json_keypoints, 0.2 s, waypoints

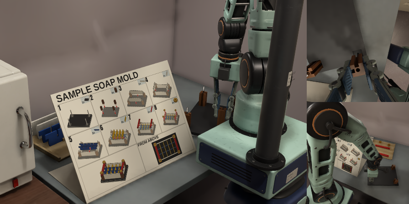R 258 -164 103, 0 0 -100, -92 -38 0, 23. Base. Camera -543 996 796, 62 -65 -43, -71 -70 3
{"arm": {"points": [257.7, -164.4, 223.1, 277.7, -156.0, 103.1, 237.7, -172.6, 103.1]}, "base": [0.0, 0.0, 0.000]}

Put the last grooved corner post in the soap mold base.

{"arm": {"points": [257.6, -164.4, 218.1, 272.7, -158.1, 98.1, 242.7, -170.5, 98.1]}, "base": [0.1, -0.1, 0.000]}
